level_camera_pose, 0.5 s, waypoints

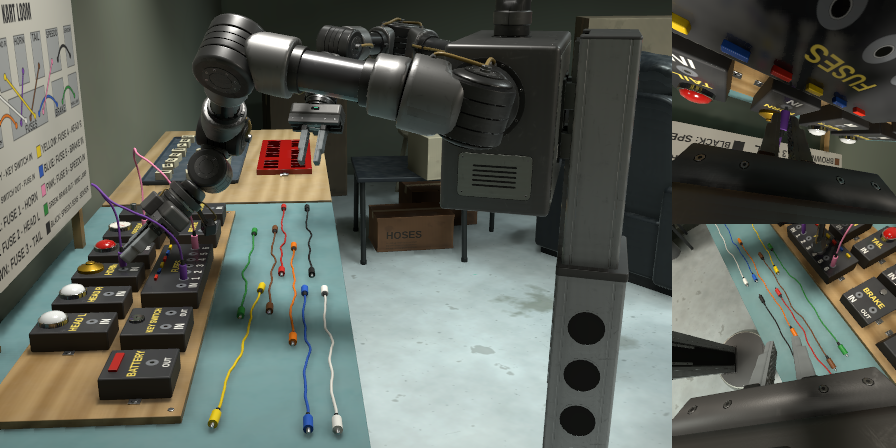R -58 356 1598, -17 77 -61, -97 0 26, 23. L -376 463 1313, -70 65 -29, 38 1 -92, 12. Base. Camera 536, 0 30 95, 100 1 0
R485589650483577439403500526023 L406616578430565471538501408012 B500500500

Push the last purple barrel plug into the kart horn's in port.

L406621578430565471538500408000
